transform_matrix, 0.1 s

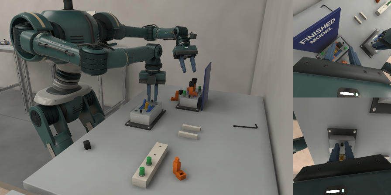R 411 77 70, 0 0 -100, 93 38 0, 18. L 507 267 173, 45 -46 -76, -72 -70 -1, 40. Base. Camera 869 -778 438, -46 81 -35, 87 50 1
right matrix: -0.376 0.927 -0.002 0.411 0.927 0.376 -0.004 0.077 -0.003 -0.003 -1.000 0.070; gripper: 0.018
left matrix: 0.530 -0.718 0.452 0.507 -0.551 -0.696 -0.460 0.267 0.645 -0.006 -0.765 0.173; gripper: 0.040
base: 0.000 0.000 0.000

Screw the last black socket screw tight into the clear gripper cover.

right matrix: -0.756 0.655 0.000 0.411 0.655 0.756 -0.004 0.077 -0.003 -0.003 -1.000 0.070
left matrix: 0.530 -0.718 0.452 0.507 -0.551 -0.696 -0.460 0.267 0.645 -0.006 -0.764 0.173
